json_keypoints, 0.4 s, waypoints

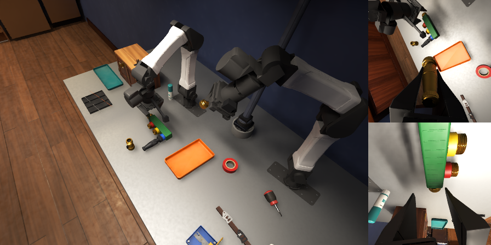R 271 -319 65, -13 -37 -92, 98 6 -16, 58. L 228 -28 320, 26 -52 -81, -51 64 -57, 24. Camera 650 305 807, -45 -49 -75, -74 67 0
{"right": {"points": [286.8, -274.9, 175.6, 232.9, -321.4, 71.5, 309.9, -316.6, 58.8]}, "left": {"points": [196.9, 34.4, 417.8, 216.9, -14.2, 307.7, 239.5, -42.1, 332.9]}}

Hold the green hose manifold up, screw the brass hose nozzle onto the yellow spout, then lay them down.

{"right": {"points": [291.2, -283.2, 157.6, 240.2, -324.1, 49.6, 318.0, -325.3, 41.7]}, "left": {"points": [197.1, 35.4, 418.3, 219.6, -16.6, 311.2, 236.9, -38.3, 330.8]}}
